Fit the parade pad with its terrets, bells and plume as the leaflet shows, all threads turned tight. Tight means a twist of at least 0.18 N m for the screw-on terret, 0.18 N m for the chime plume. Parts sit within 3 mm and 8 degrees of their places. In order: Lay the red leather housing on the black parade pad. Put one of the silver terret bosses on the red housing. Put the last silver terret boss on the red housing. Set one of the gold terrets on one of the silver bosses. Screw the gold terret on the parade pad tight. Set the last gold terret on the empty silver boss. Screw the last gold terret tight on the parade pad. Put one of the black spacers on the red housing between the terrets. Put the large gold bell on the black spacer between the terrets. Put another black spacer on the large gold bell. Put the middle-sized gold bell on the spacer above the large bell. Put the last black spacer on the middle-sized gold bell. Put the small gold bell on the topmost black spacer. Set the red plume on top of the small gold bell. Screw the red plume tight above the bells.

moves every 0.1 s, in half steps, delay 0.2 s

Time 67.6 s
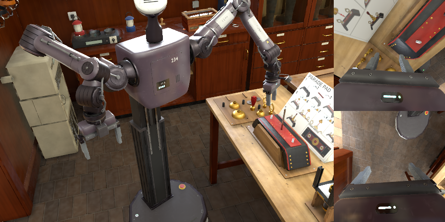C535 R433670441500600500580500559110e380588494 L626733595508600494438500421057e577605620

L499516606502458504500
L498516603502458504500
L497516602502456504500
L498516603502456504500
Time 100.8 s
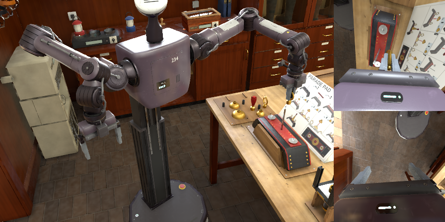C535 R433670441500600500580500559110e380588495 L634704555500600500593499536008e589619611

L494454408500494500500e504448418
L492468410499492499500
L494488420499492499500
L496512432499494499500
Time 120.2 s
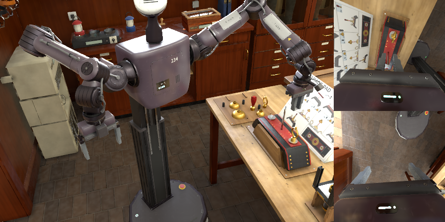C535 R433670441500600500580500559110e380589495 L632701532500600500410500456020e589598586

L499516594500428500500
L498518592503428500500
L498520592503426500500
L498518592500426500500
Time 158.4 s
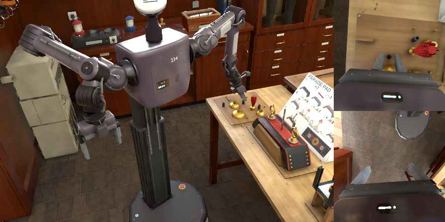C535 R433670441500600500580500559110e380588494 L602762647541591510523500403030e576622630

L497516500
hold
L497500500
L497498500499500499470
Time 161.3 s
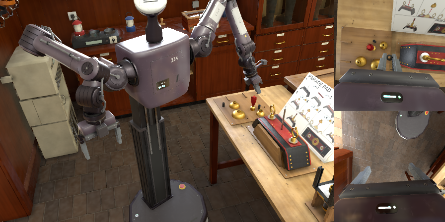C535 R433670441500600500580500559110e380588494 L611721603539592509523500403015e561590622

L519454410
L519452410499500501500
L519452410
L518452411
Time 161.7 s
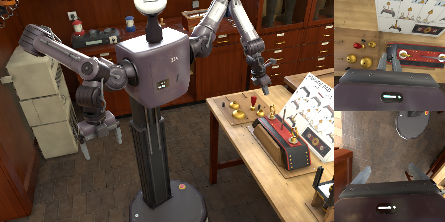C535 R433670441500600500580500559110e380588494 L615711582538592509523500403015e565591621

L518452408499502501500e547522469
L518454408e549520458
L515466414e548516449
L514480424
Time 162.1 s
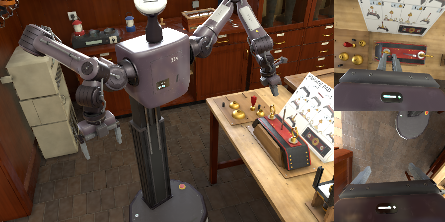C535 R433670441500600500580500559110e380588494 L620701562536593509523500403015e573595616

L512494438499500501500
L509504451
L505514470
L501520484
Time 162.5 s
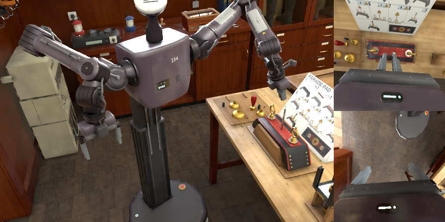C535 R433670441500600500580500559110e380588494 L623698546535593509523501403015e583598605

L500516494
L500510500
L499504501
hold
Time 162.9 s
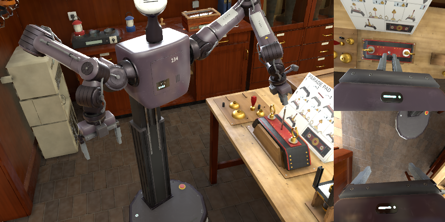C535 R433670441500600500580500559110e380588495 L624701543535593508523500403015e586598599

hold
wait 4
L506502505
L513506506
L513506506
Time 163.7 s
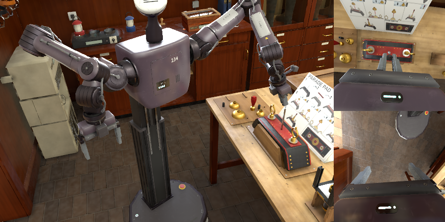C535 R433670441500600500580500559110e380588494 L623702543535593508523500403015e586599599

L509504505
L504500504
hold
L499498501
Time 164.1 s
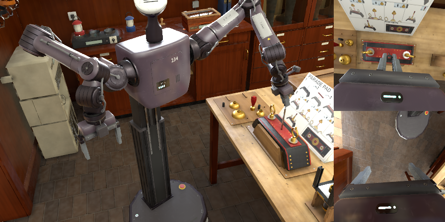C535 R433670441500600500580500559110e380588494 L626703544535593508523500403015e586600599

hold
hold
L497502500
L497504500
L497506500
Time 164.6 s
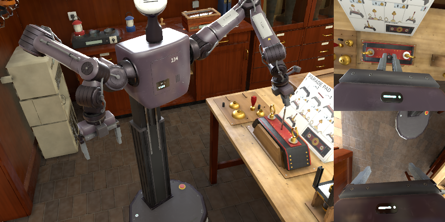C535 R433670441500600500580500559110e380588495 L627703544536593508523500403015e587600599

L500508500
L499508501
L499504501
L499502501
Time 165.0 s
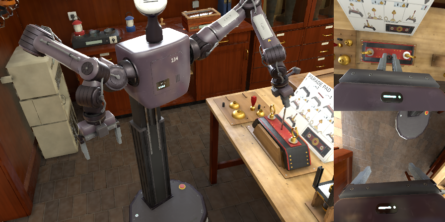C535 R433670441500600500580500559110e380588494 L627705544536593508523500403015e587600598

hold
hold
hold
L499502501
L500504503
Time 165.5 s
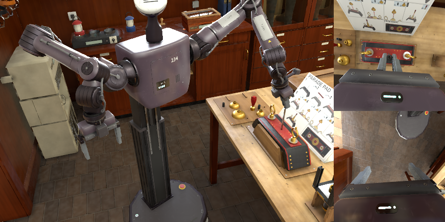C535 R433670441500600500580500559110e380588494 L627706544535593508523500403015e588601598

L501506501
L501508501
L501508501
L501508501
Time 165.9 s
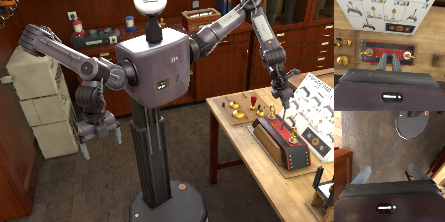C535 R433670441500600500580500559110e380588494 L627707543535593508523500403015e588601598

hold
hold
hold
L501502501500500497500
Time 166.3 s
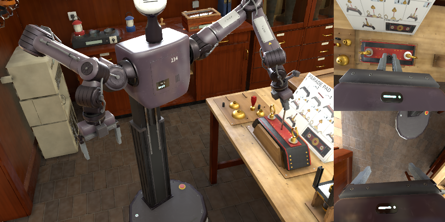C535 R433670441500600500580500559110e380588494 L626709543535593509523500403015e588602597

L501504501501500493500
L499506501501500490500
L497510500501500493500
L497522500501500496500
L499534501
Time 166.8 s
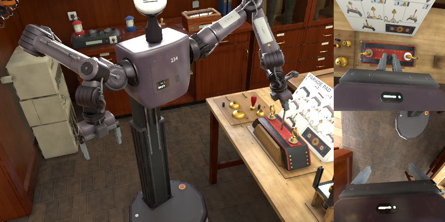C535 R433670441500600500580500559110e380588494 L626710543539591509523500403015e589602596

L499546501
L499554501
L499558501
L499558501
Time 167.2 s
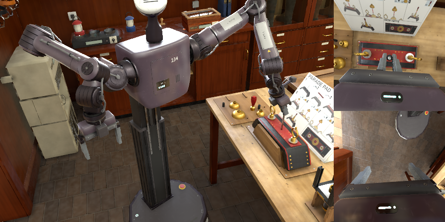C535 R433670441500600500580500559110e380588494 L626717543541591510523500403015e591604592

L497556500
L499552501
L499542501
L497532500
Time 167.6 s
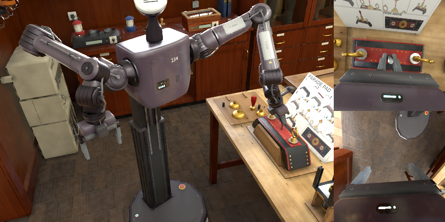C535 R433670441500600500580500559110e380588495 L626731543541591510523500403015e595611585

L497520500
L499512501500500500515
hold
hold
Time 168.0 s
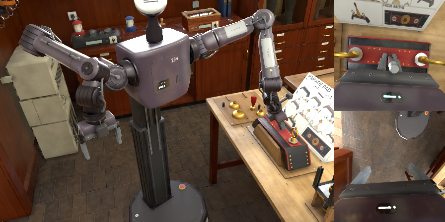C535 R433670441500600500580500559110e380588495 L626739543541591510523500403015e597615581

hold
hold
hold
hold
